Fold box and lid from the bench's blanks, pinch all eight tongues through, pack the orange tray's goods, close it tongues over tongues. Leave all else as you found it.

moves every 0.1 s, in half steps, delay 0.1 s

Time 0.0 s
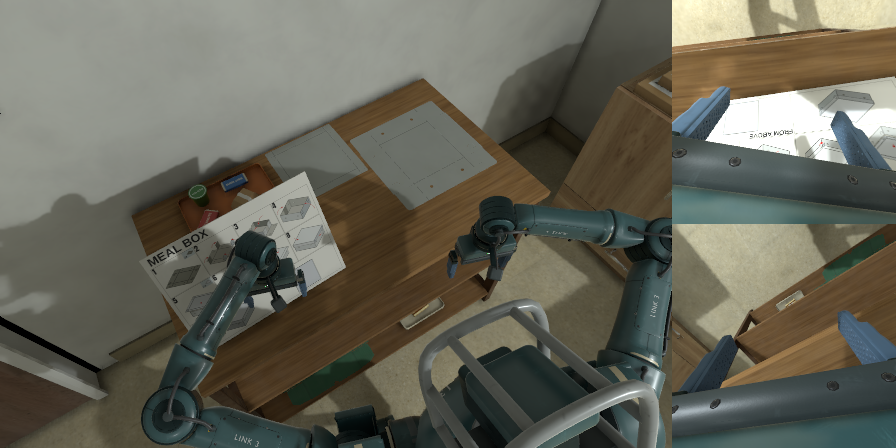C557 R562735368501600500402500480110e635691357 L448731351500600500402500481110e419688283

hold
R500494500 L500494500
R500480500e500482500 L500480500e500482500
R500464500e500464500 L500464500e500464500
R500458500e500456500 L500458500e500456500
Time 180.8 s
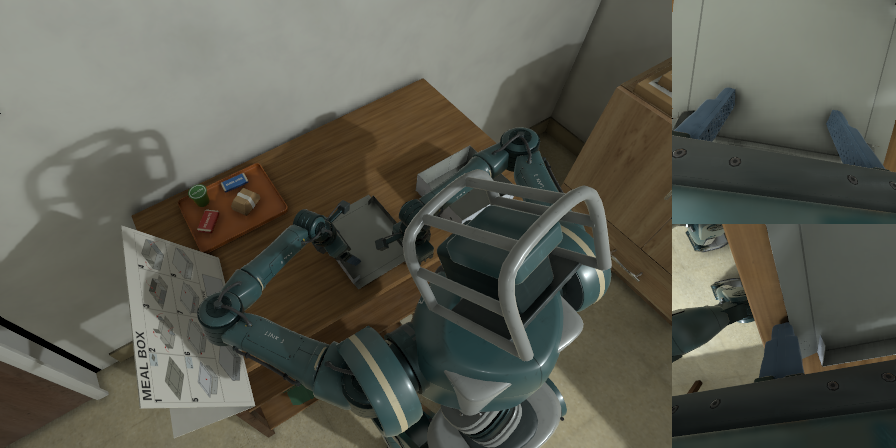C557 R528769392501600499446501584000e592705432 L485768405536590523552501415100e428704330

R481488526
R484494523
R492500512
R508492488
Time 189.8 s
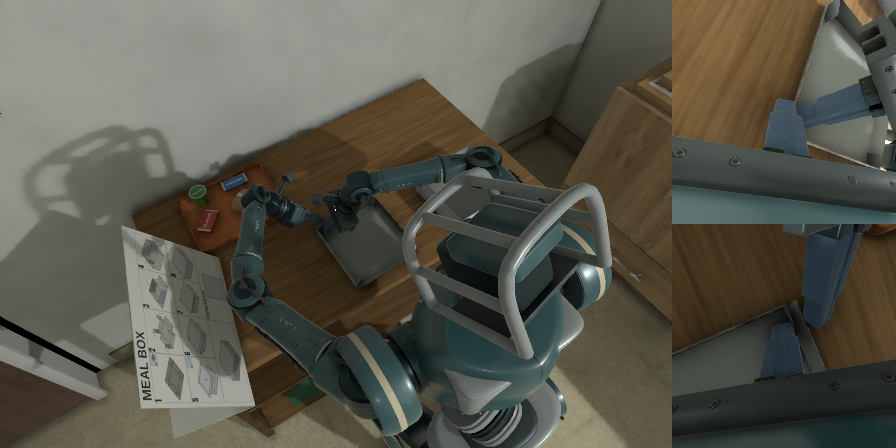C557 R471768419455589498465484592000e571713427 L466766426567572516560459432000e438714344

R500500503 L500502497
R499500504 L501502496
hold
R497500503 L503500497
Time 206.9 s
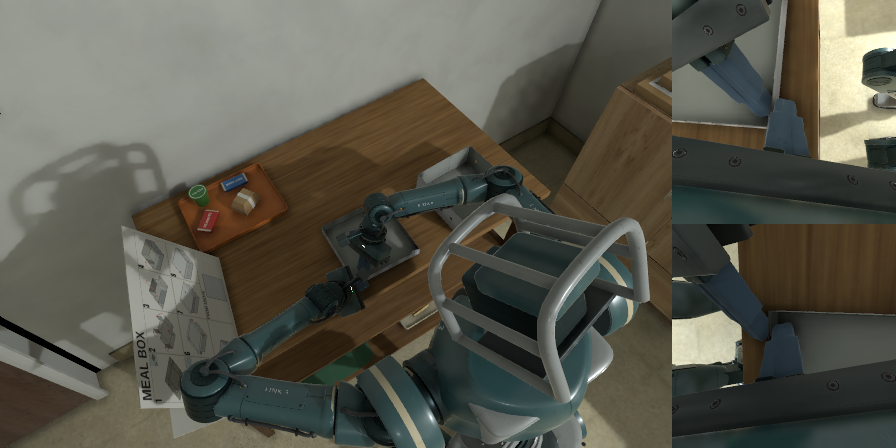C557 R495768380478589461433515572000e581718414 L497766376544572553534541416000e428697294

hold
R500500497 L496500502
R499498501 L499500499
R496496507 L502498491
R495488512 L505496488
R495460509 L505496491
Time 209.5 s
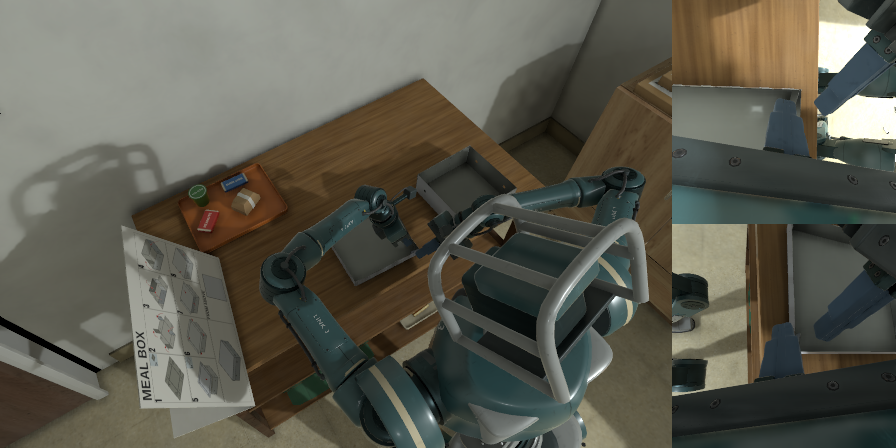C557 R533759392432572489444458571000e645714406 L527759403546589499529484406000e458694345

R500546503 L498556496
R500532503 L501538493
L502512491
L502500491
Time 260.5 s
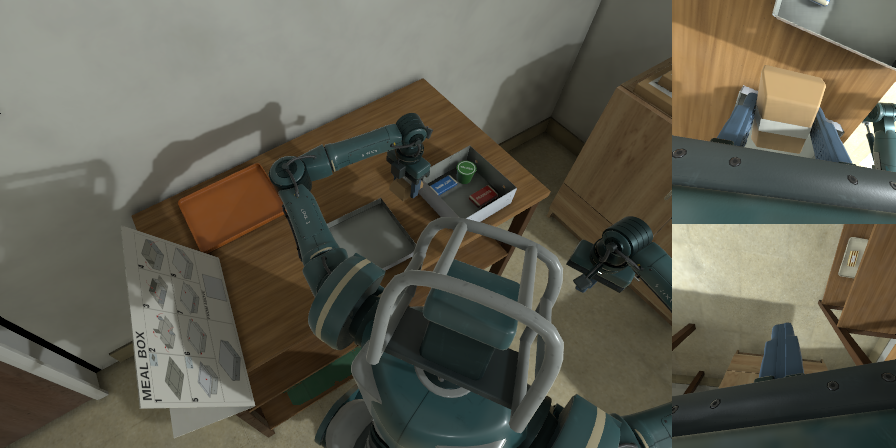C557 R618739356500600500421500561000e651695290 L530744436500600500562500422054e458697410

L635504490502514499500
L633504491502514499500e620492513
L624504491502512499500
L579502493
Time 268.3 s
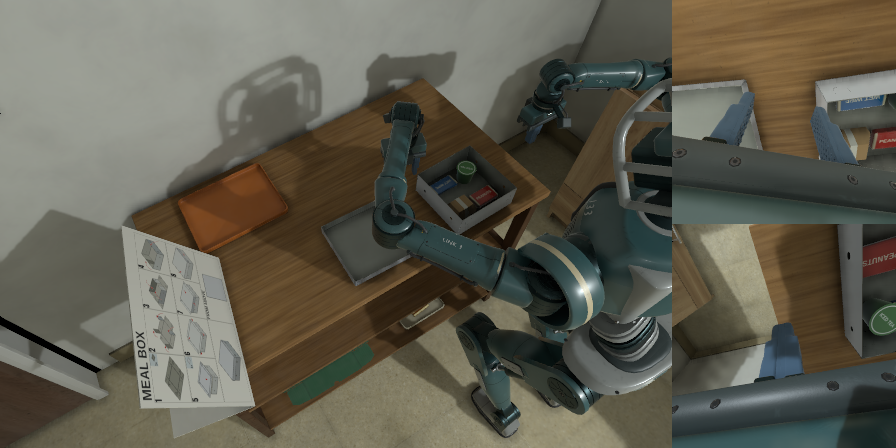C557 R615739469500600500413500450000e689695474 L524746450500600500599500517062e513696376

R532502518500536500540 L465494461500492500464
R566504537500574500540 L429488421501486499500
R581506545500590500540 L411486402503482497500
R579506543500590500537 L414488405500482497500
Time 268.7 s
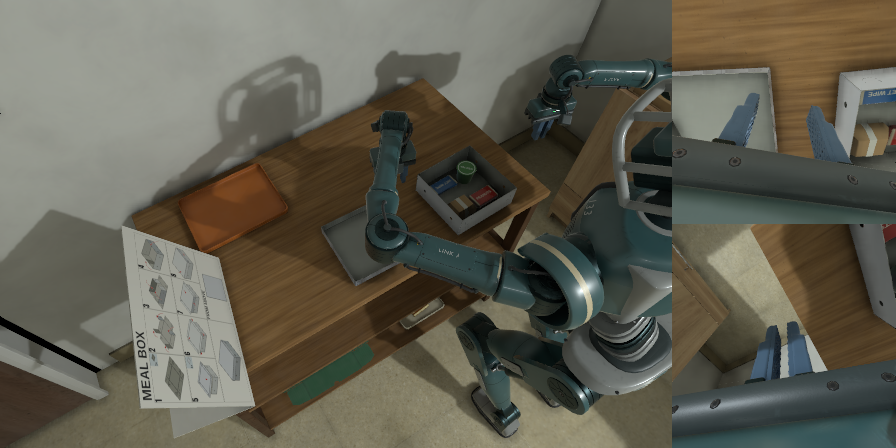C557 R624739473500600500402500482014e696696473 L515745439500600501597500523048e510696368

R579506543500590500500 L414494405500482497500
R579504543500588500500 L414500405500482497500
R579504543500588500500 L412506403500482497500
R572506542500584500500e556496473 L414510405500482497500
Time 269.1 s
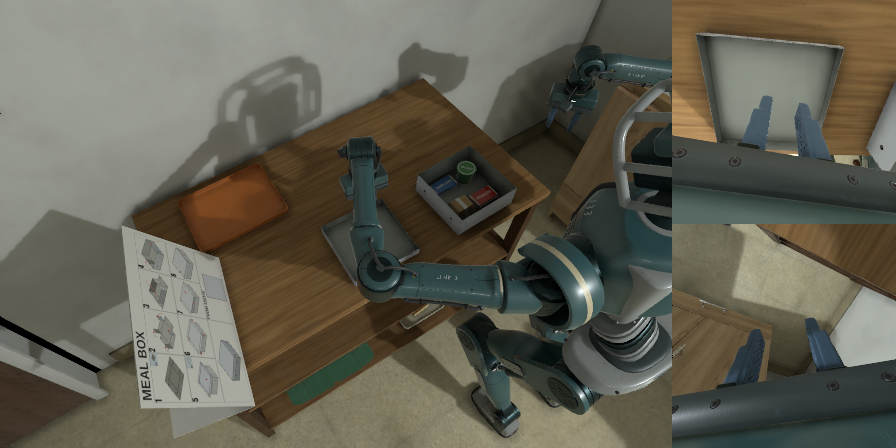C557 R641740483500600500411500546046e712697468 L496744419502600501593498536026e505697347

R546504527500554500500e534496482 L414514405501482499500
R518500510500520500500 L420520413500484500500
L447550445500490500500
L480574480
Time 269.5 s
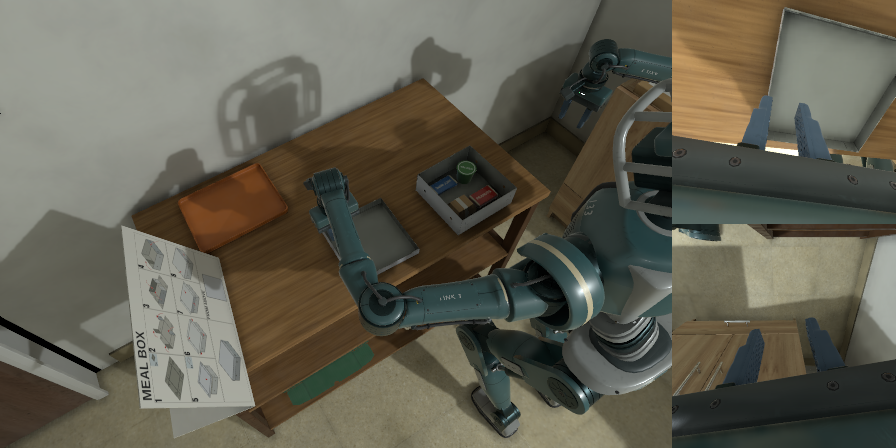C557 R649741487500600500431500572046e720697465 L479747399503600502588497547026e505699331

L499556499
L501522501
hold
hold
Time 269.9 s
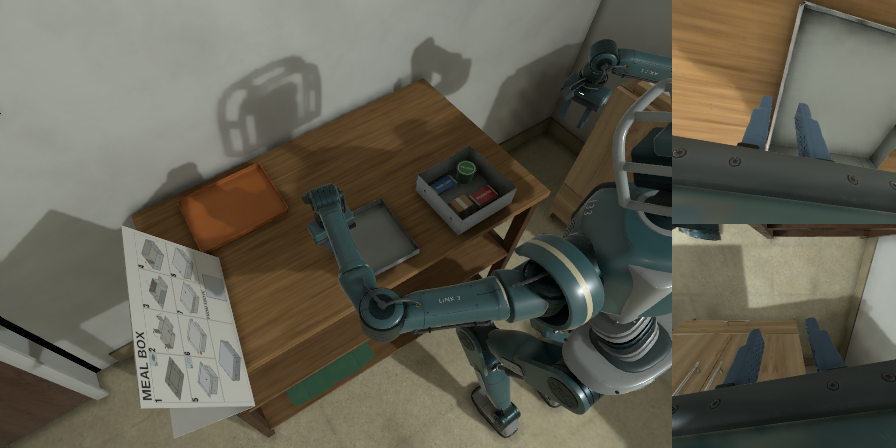C557 R649741487500600500430500572046e720697465 L478757398503600502588497547026e506701329

L504524496
L506548490
L504550490
L501538499
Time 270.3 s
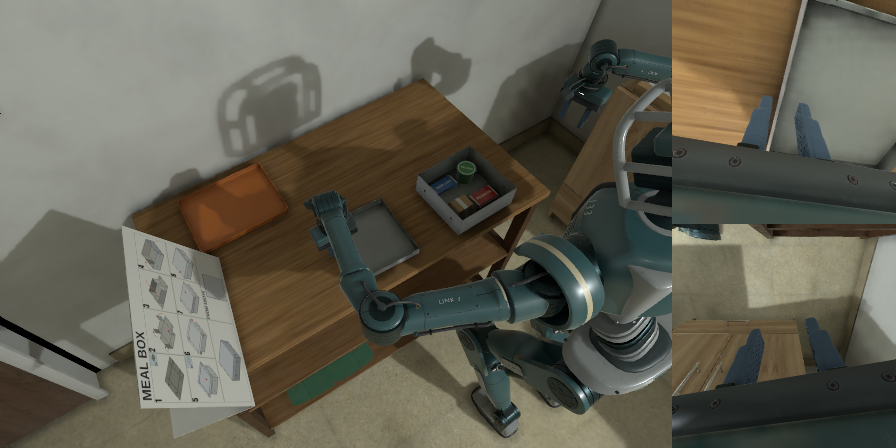C557 R649741487500600500430500572046e720697465 L479763397503600502588497547026e506702328

L500524500
L500516500499500499474
L500506500
hold
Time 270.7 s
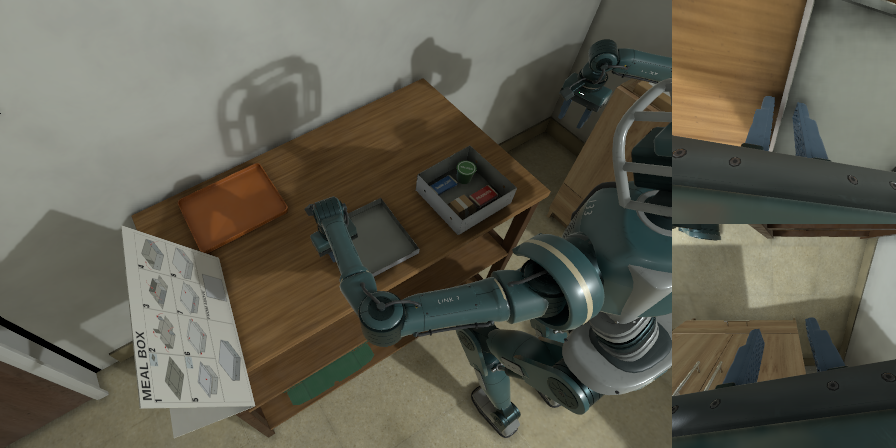C557 R649741487500600500430500572046e720697465 L479768397503600501588496547017e506704328

L500500500
hold
hold
L500498500
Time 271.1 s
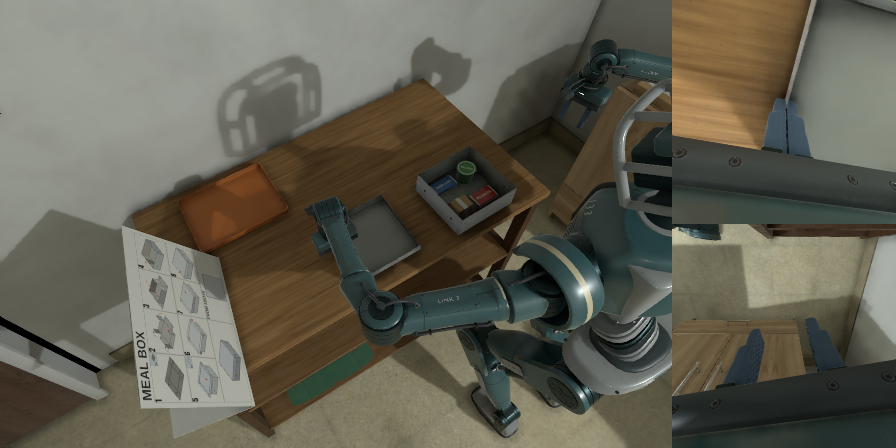C557 R649741487500600500430500572046e720697465 L479768397503600501588497547000e506704328

L500488500
L500474500
L500456500
L500440500
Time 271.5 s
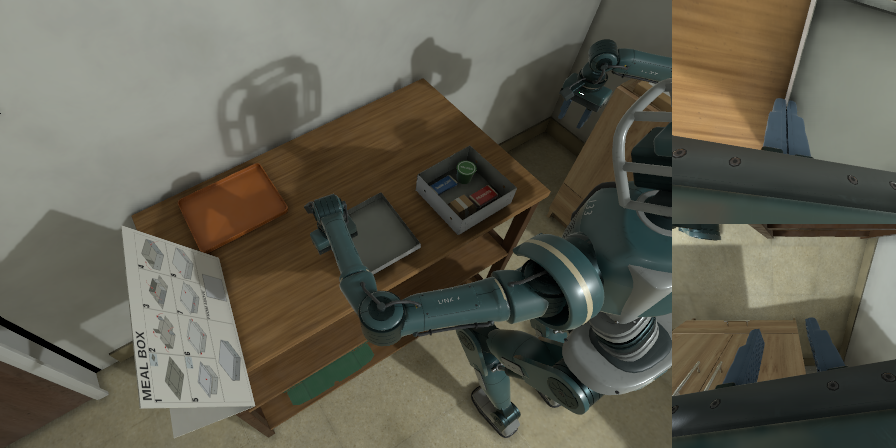C557 R649741487500600500430500572046e720697465 L479764397503600501588497547000e506703328

L500432500e499480499
L500430500e500480500
Re499498499 L500432500500500500500e499482501
R496502499497504503500 L507438504
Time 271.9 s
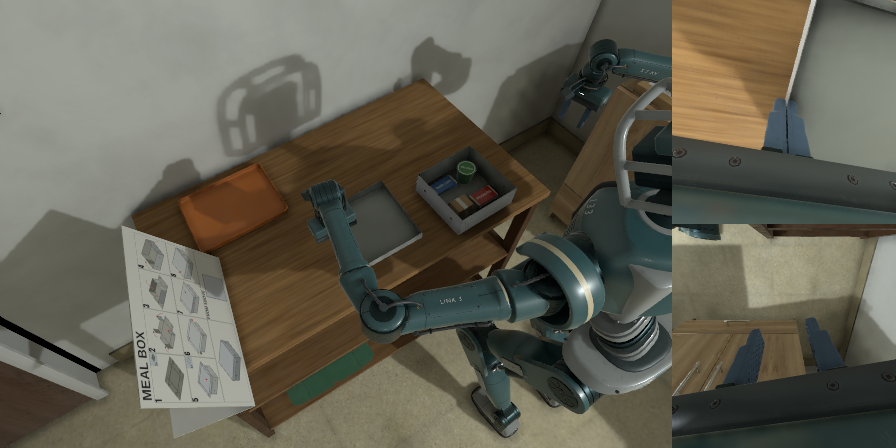C557 R649741487500600500430500572046e720697465 L479750397503600502588496548000e506700327

R481504491487524518500 L538460520
R465506485474546533500 L573486538500498500500
R458510481464558538500 L592500547
R455510481457558537500 L594502548500498500500
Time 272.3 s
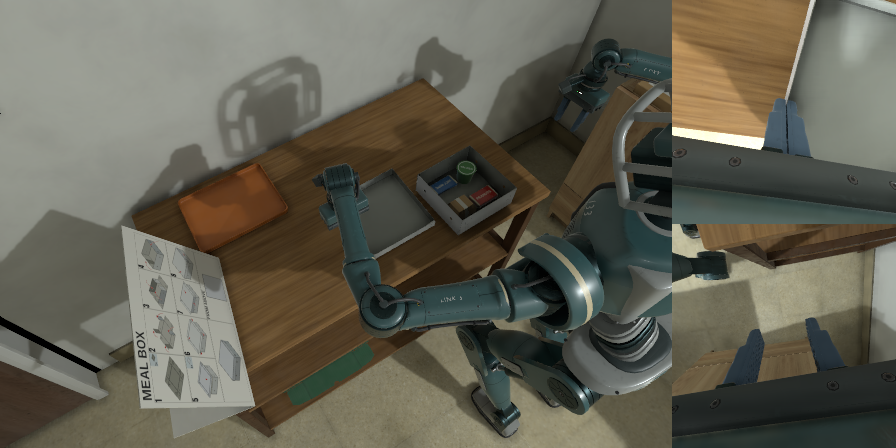C557 R644742485484598489448501585046e722698464 L489743402503600502587497548000e506698329

R455508481453556535500 L594502548499498499500
R455508481448554531500 L592502550499498499500
R455508481445552529500 L592500550500498500500e499490552
R455510481441548525500 L592502550500498500500
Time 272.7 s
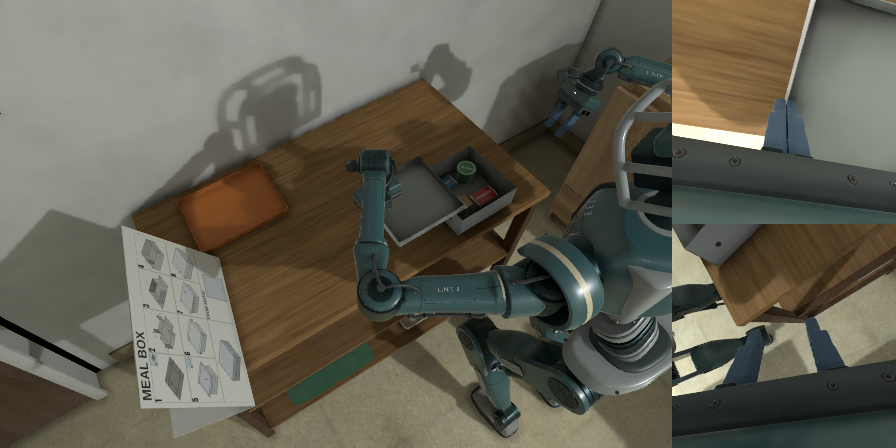C557 R634744481453583469484526595046e725703461 L509743413503600502587497550000e505698337

R458510481436544524500 L594500548500498500500
R455510481433538521500 L594502548500498500500
R455510481432534520500 L592500550500498500500
R455508481429530517500 L592502550500498500500
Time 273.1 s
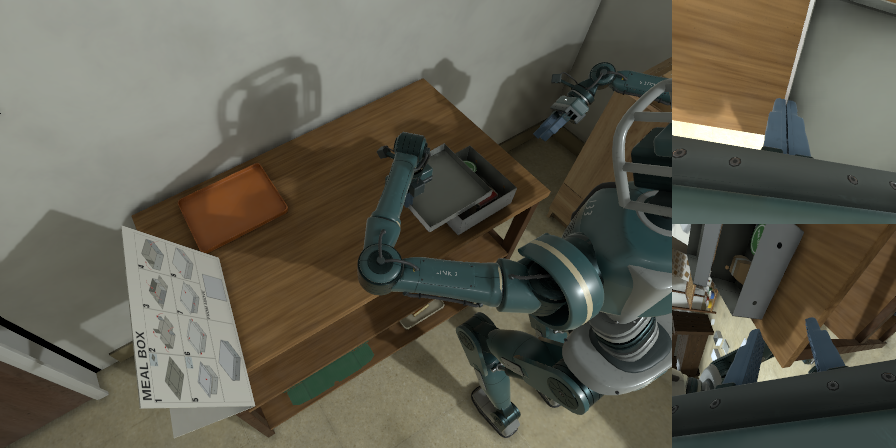C557 R625746477430555455504566575046e726709460 L529744424502600502586497551000e505697350

R456508480424524516500 L591502548501498499500
R455510481423518515500 L591502548501498499500
R455510481423514515500 L592500550500498500500e530492580
R459508483427508513500 L586500547500498500500e534486576
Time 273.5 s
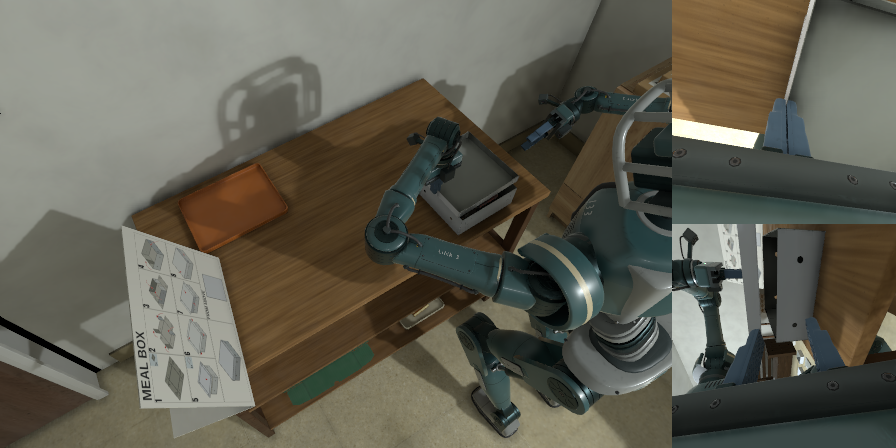C557 R615748473417519447504596527046e722718461 L549744435503600502585497552000e509696367

R475506489454504507500 L555500528e524494548
R490502496483502504500 L519500509e508500515
hold
hold
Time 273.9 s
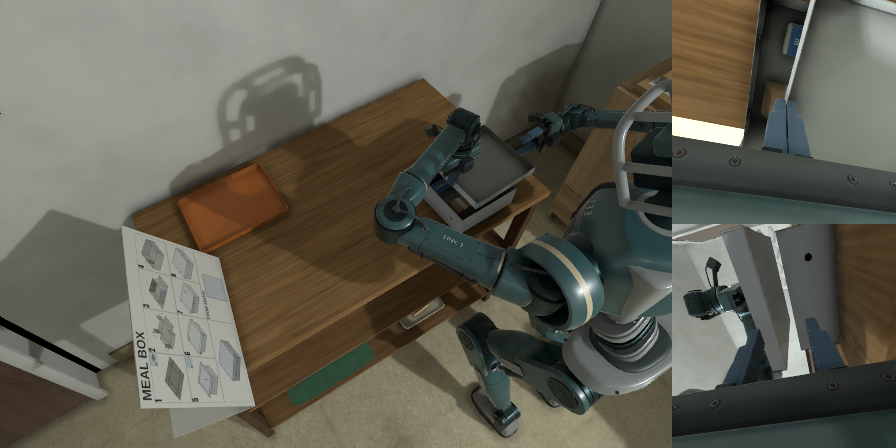C557 R611749471415500447500600499046e717726461 L558744440503600502585497553000e514695378

hold
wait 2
R501498499
hold
hold
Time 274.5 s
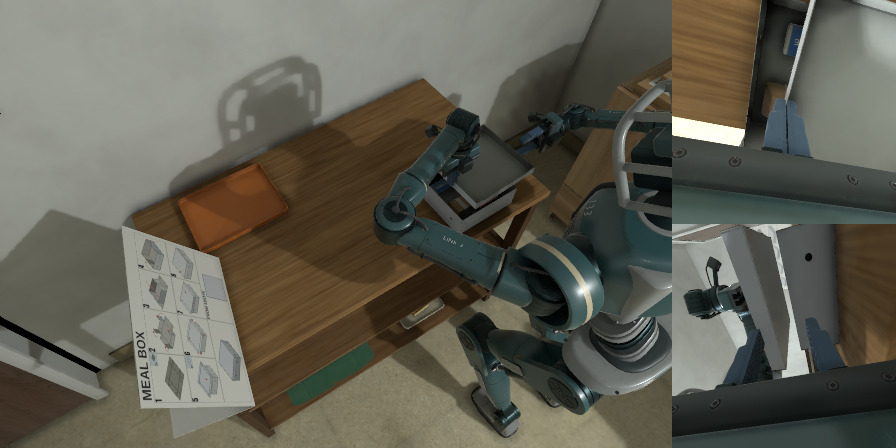C557 R611749471415500447500600500046e718726461 L558744440503600502585496553000e514695377

hold
L504510498
L507520495
L504526496
L500522497
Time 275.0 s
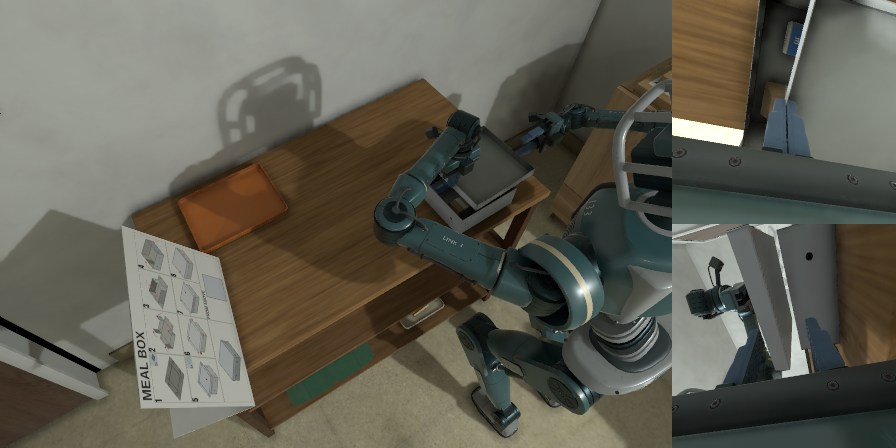C557 R611749471415500447500600500046e718726461 L559746439503600502585496553000e514696377

L500514500
L500506500499502501520
hold
L500506500500500500500
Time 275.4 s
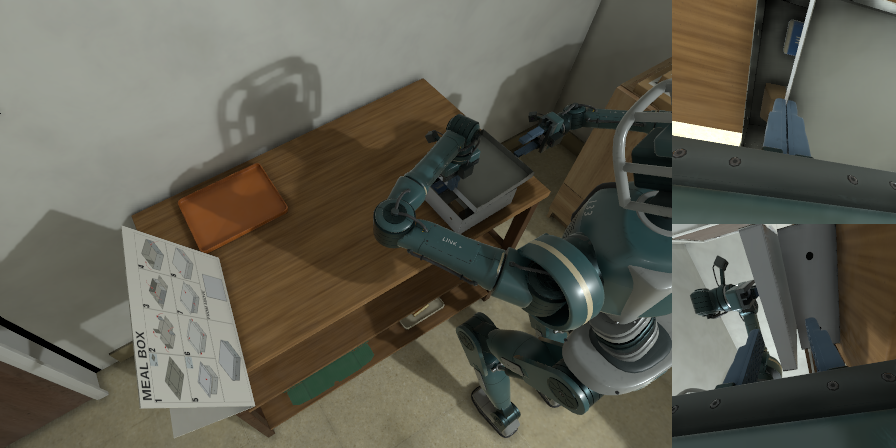C557 R611749471415500447500600500046e718726461 L559748439503600502585497553000e514697378

hold
hold
hold
L500498500
L500486500
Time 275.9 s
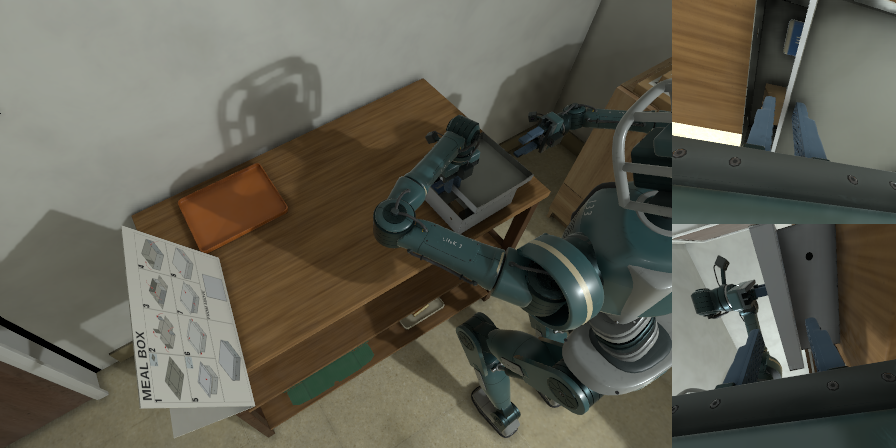C557 R611749471415500447500600500046e718726461 L559749439503600502585497553020e514697377

L500472500
L500460500
L500456500
L501470499
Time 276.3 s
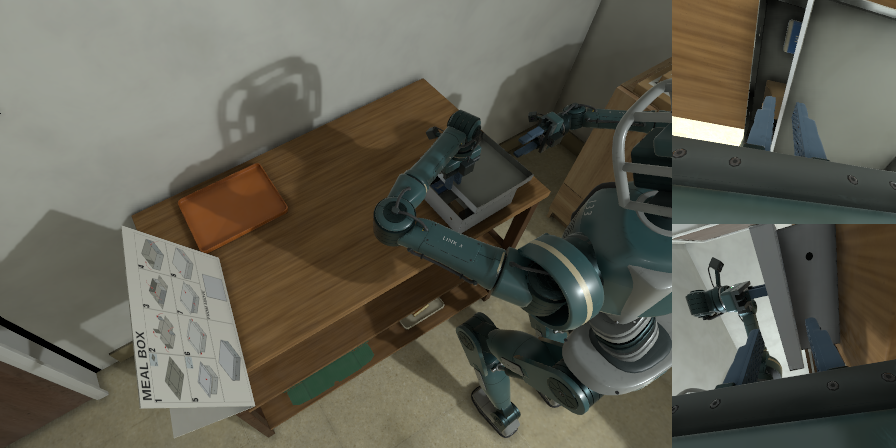C557 R611749471415500447500600500046e718726461 L559744439503600502585497553020e514695377

L500488500
hold
hold
R470498476e488496508 L473500500510500482480
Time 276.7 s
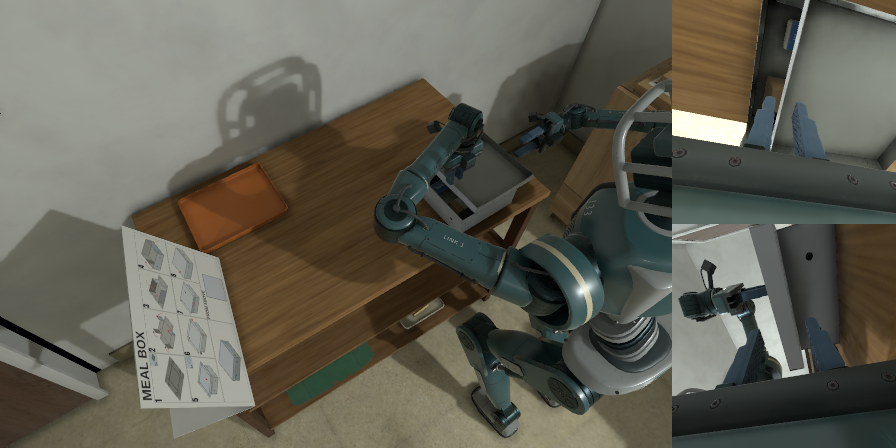C557 R611749471415500447500600500046e718726461 L559740439503600502585497553020e514693378

R441496455e475506510 L446498500521500465500
R438496453e472510510 L428498497527500454500
R457500470e478510507 L432496498527500454500
R476500484500500500500 L433496500527500457500
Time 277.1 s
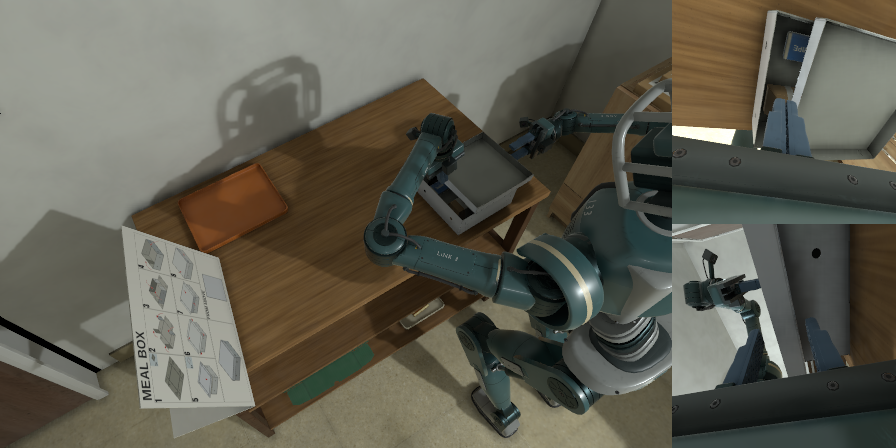C557 R602748464415500447500600500046e714726463 L549740439523596514582473551000e508698364

R485500490500500500483 L433502500526500459500
R493502496 L442524499523498465500
R497502500500500500478 L455546500518498471500
R500500500 L476566500510500482500
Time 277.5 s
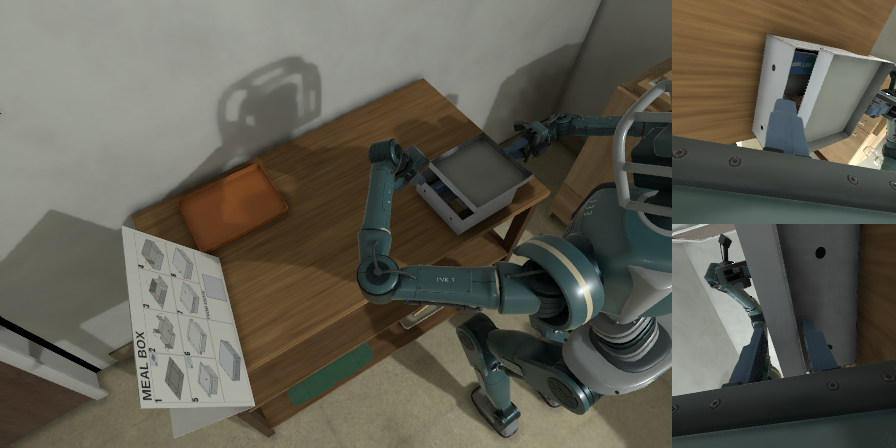C557 R598748461415500447500600500034e712727463 L536741438549582530569442543000e505706348

R500498500 L492572501
R500492500 L501550501
R500484500500500500495
R501472499
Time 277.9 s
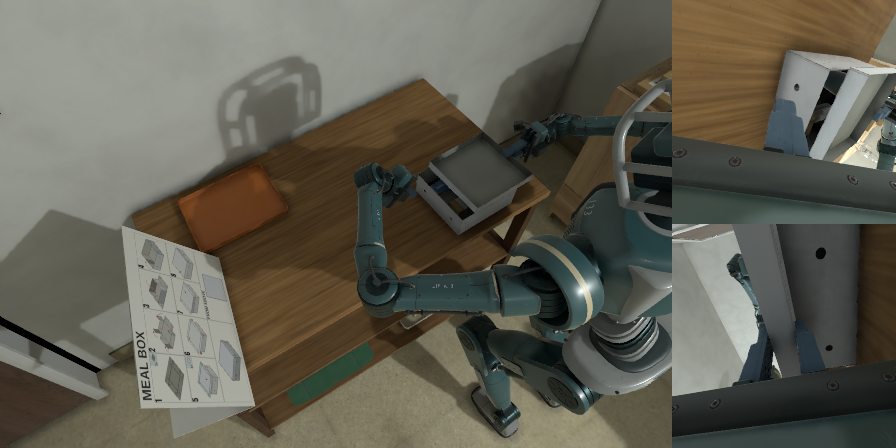C557 R598748462415500447500600500024e712727463 L532754438555576534565435540000e506712345

R501464499496500496500
R501450501472500483500
R500440500448500468500
R500436500437500460500
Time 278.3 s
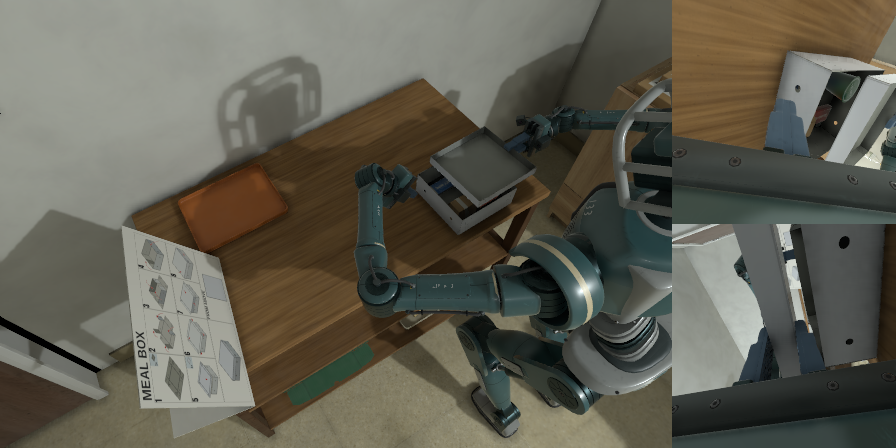C557 R598740461415500447505600492024e713723464 L532754438555576534565436540000e506712345

R500438500434500460500
R500444500434498460500
R500450500434498460500
R500456500434500460500
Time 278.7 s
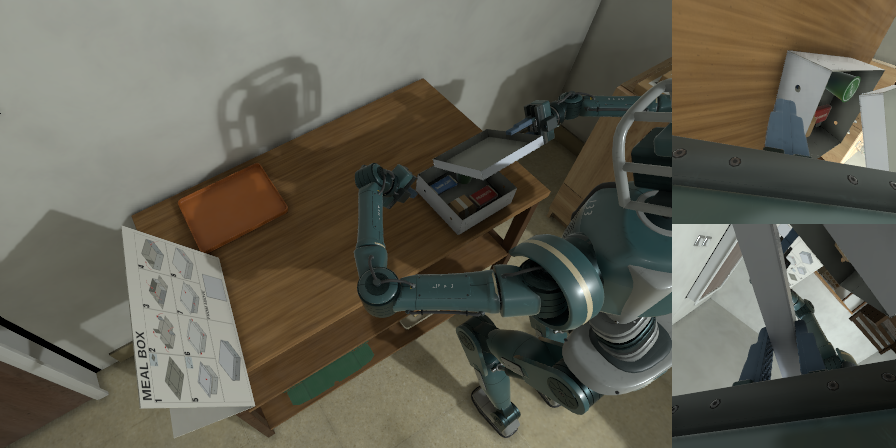C557 R598727462415500447532580449024e714714466 L532754438555577534565436540000e506712345

R499462499434500457500e504458504
R497470497434500457500e498458506
R493476496437500457500
R488482492438500456500
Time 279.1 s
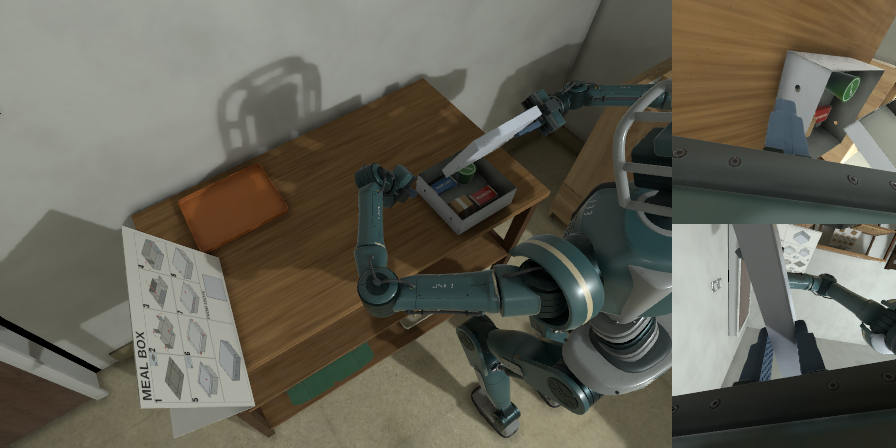C557 R598719461415500447550534420024e715706467 L532754438555576534565436540000e506712345

R485486490438502453500
R482494487438504453500
R481502488438504453500
R478510486439504451500
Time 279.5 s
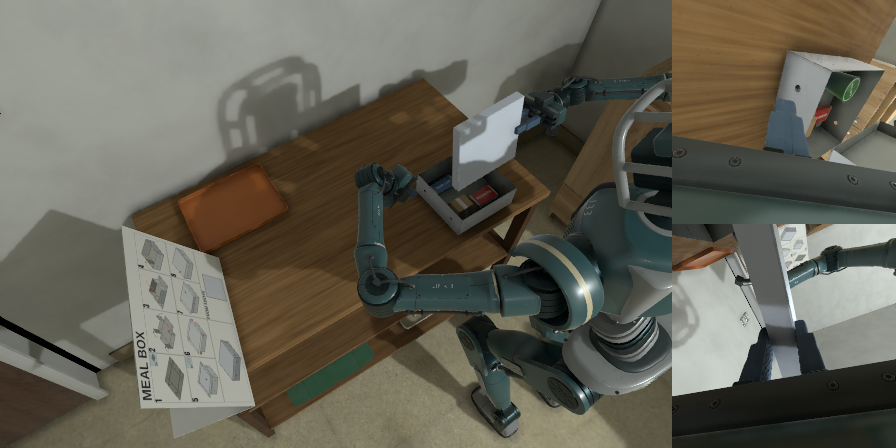C557 R595716459415505447551478417024e712699468 L532754438555577534565436540000e506712345

R478518486439506451500
R478528486440508453500
R479536487440510453500
R481544488439510451500
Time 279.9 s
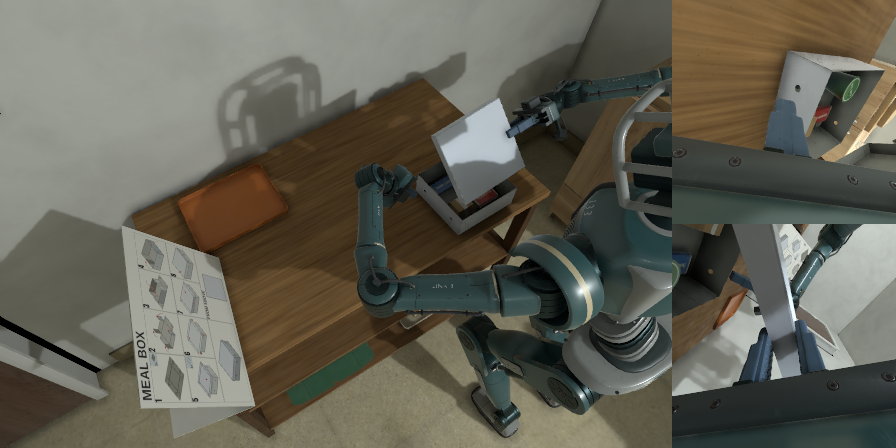C557 R590720456416511447531429436024e707694470 L532754438555577534565436540000e506712345

R485552490439512454500e469486508
R490562494438512456500
R493564496441512461500
R496542499463508475500
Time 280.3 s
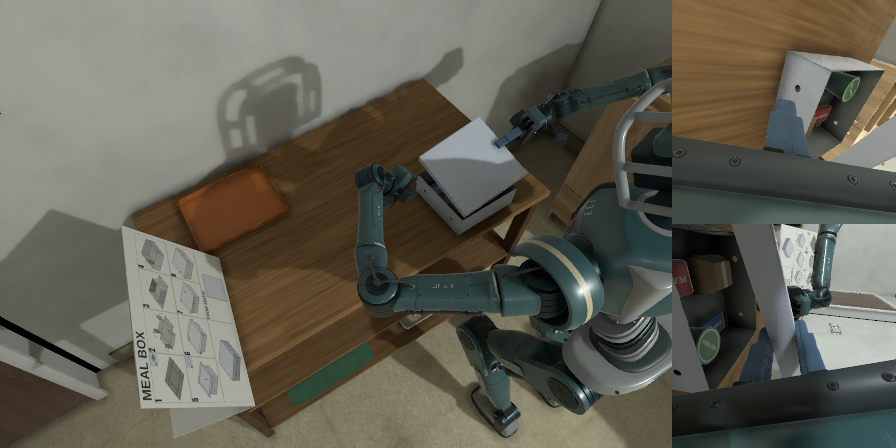C557 R587731454416516448497404474024e701691472 L532754438555577534565436540000e506712345

R500516500487504491500
hold
hold
R499508501501498501500
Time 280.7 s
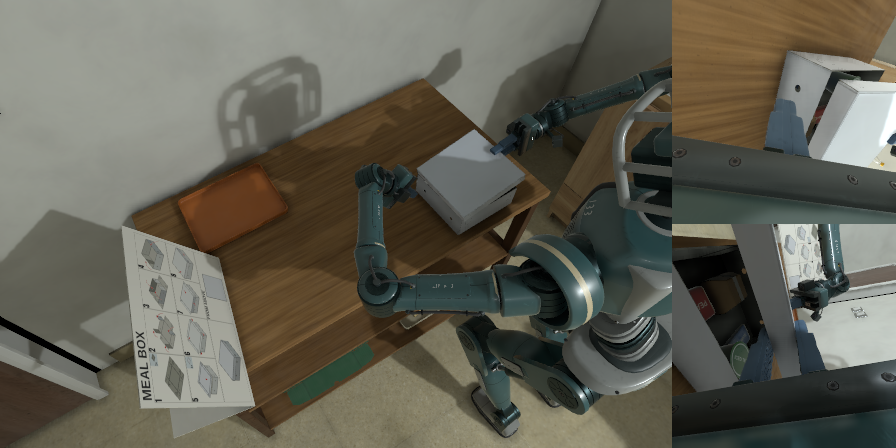C557 R587737454416517448486401491024e699692472 L533754438555577534565436540000e506712345

R497514503503496503500
R497512503
hold
hold
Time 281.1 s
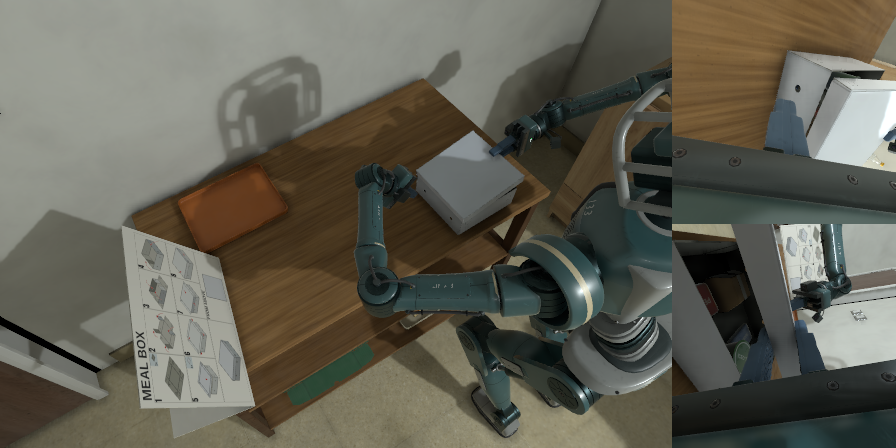C557 R586739454417517447487401489024e698694473 L532754438555577534565436541000e506712345

hold
R498502506
R496506510499502501500
R498506509
hold
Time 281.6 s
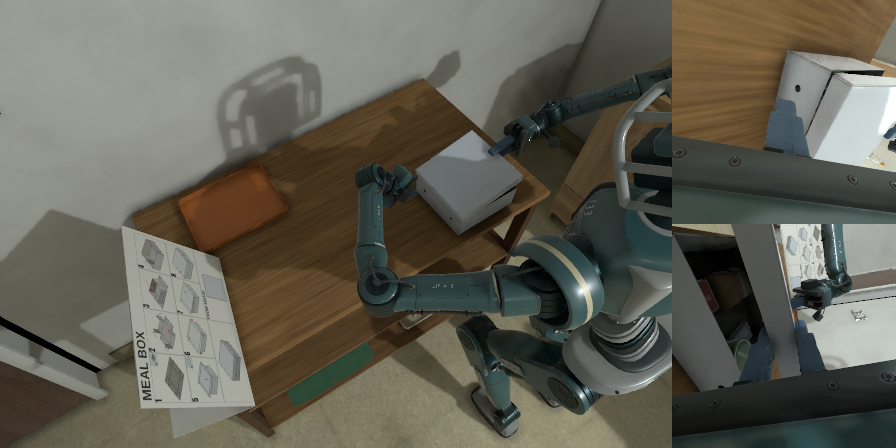C557 R586739455417516447487401490024e697694473 L532754438555577534565436541000e506712345

hold
hold
R500506500499500499500
R500514500
R500518500
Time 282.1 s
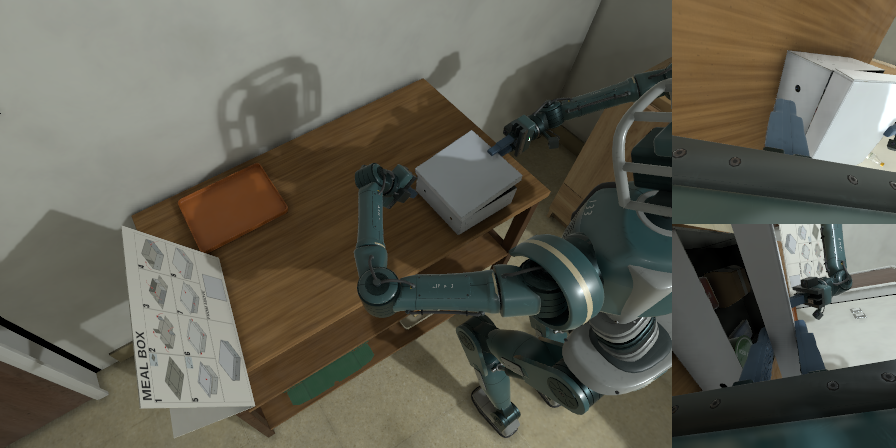C557 R586740456416516448487401490024e697695473 L532754438555577534565436540000e506712345

R500518500
R500516500
R501516501
R504512501
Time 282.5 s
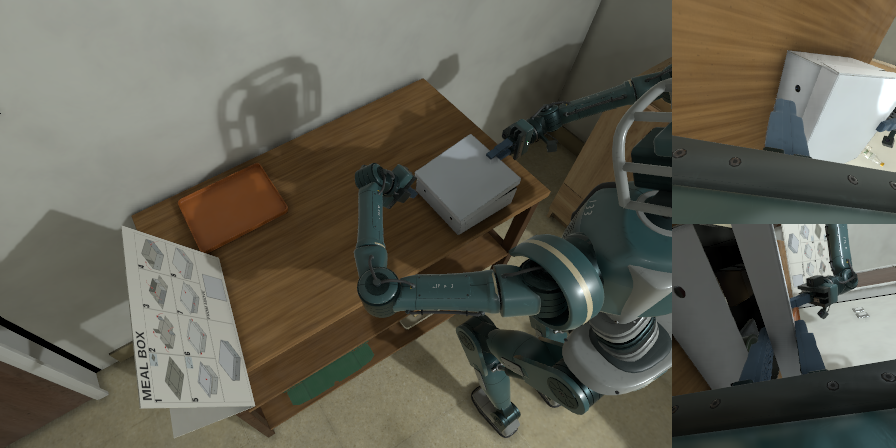C557 R586744456416516447487401491024e696697473 L532754438555577534565436541000e506712345

R507506504
hold
hold
hold
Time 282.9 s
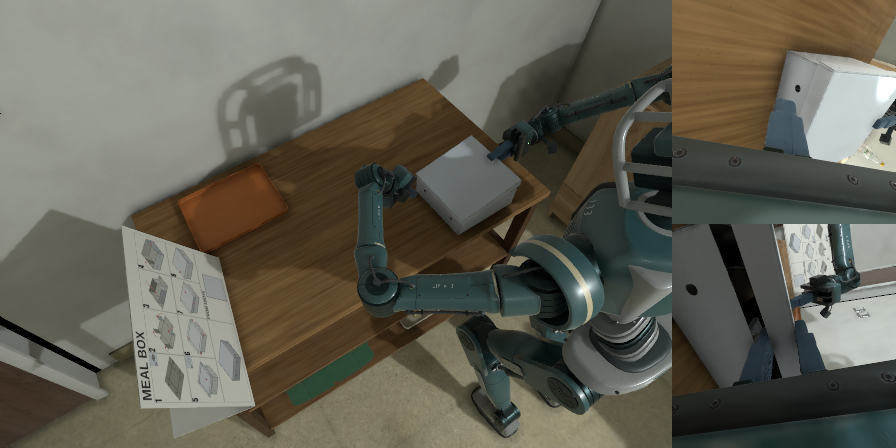C557 R587745457416516447487401491024e697698473 L533754438555577534565436540000e506712345

R500500500500500500510
R500500500500500500507
hold
hold
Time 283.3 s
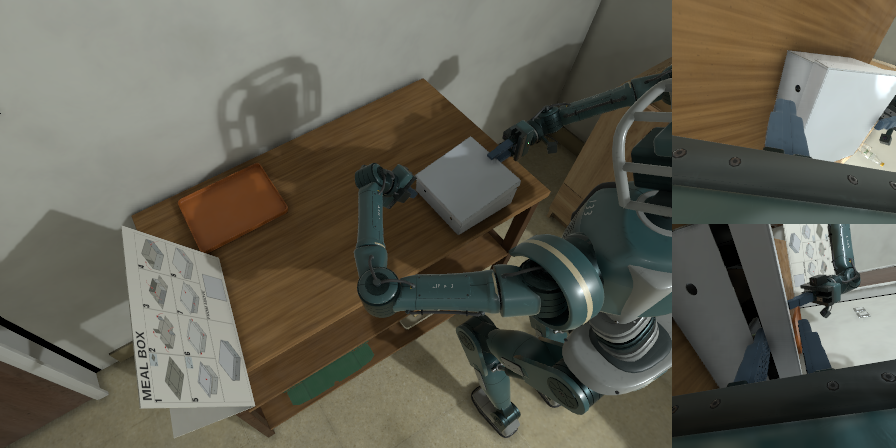C557 R587745457416516447487401490031e697698473 L532754438555577534565436541000e506712345

R504500504
R512498508
R518496510
R516496509
R513498509
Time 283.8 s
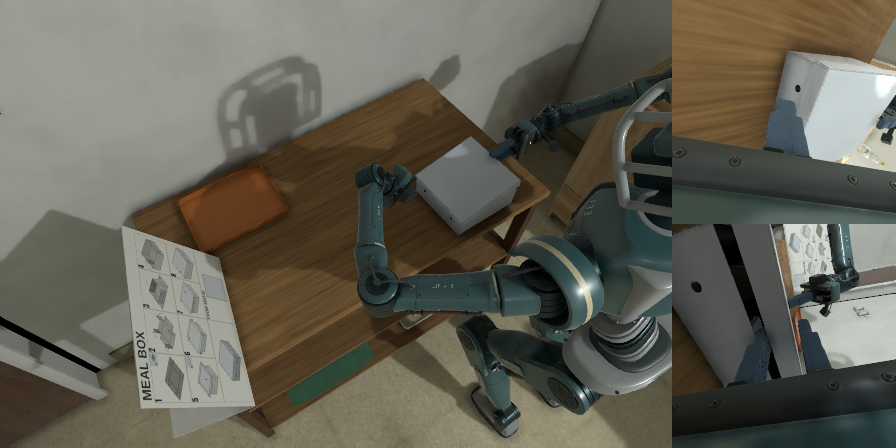C557 R589745458416516448487401491031e698698473 L532754438555576534565436540000e506712345

R513498509
R524490516
R541474526
R541472526
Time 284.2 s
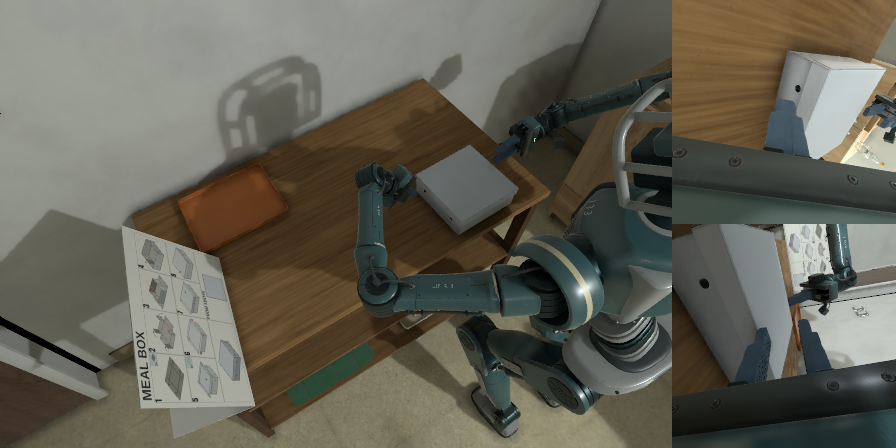C557 R592744460416516448487401490031e701697472 L532754438555576534565436541000e506712345

R523484513
R506498502
hold
hold
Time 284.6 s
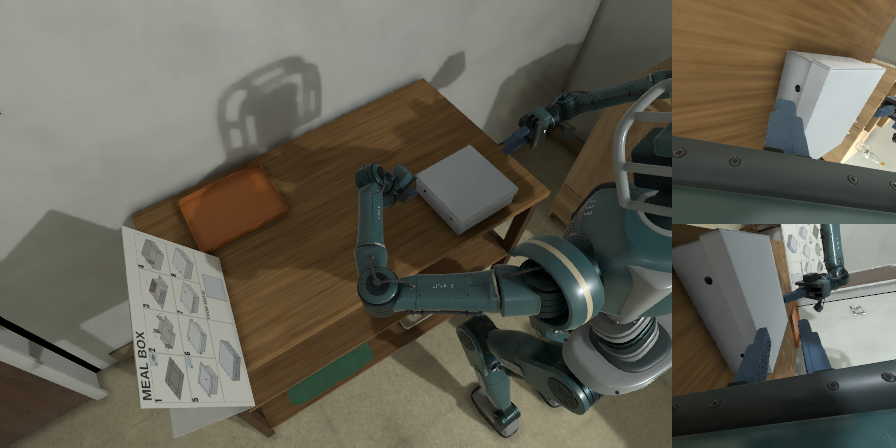C557 R598740464416516448487401491031e706694470 L532754438555576534565436541000e506712345

hold
R514476499512498508519 L476468479500500500540
R527454497525494517500 L451438456501500501540
R535442494534494522500 L441420445503498503540
R535444494534494522500 L446422447503496505540
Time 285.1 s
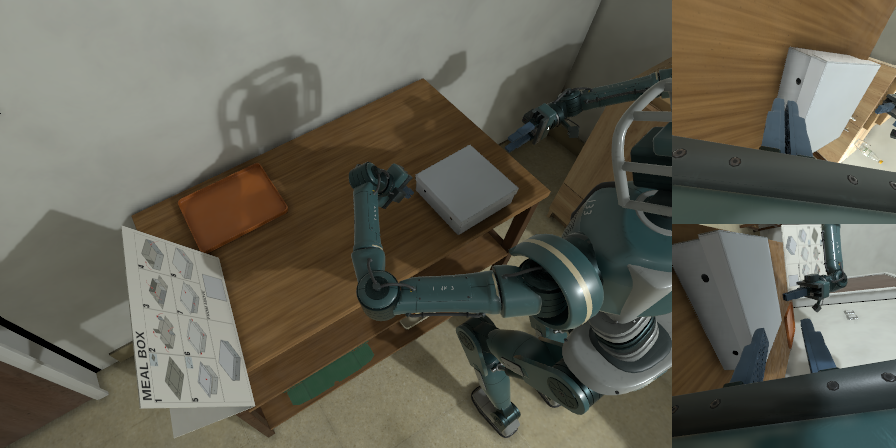C557 R601735464416516447493402482041e710693469 L527748434554577534565436540007e505709341

R535444496532494521500 L449422446505492510534
R534444495532492521500 L451422443508490512500
R534444495534492519500 L454422440512488516500
R534444495532494521500e540486474 L457422440515484519500
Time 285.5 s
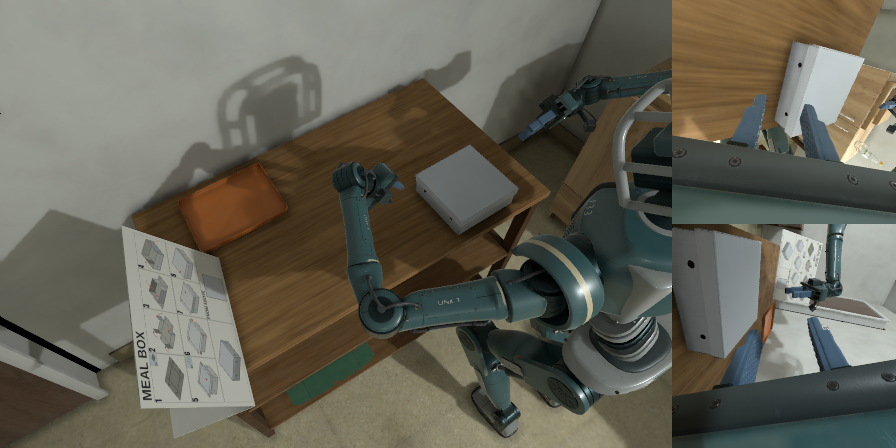C557 R608724462416516447509410458050e720690464 L516731422547578540567438541043e506703329

R534444495532494521500 L460420440517482520500
R534446495532494521500 L460420440517482520500
R535454496534492522500 L460420440517484520500
R537466495534492522500 L460418440518484519500
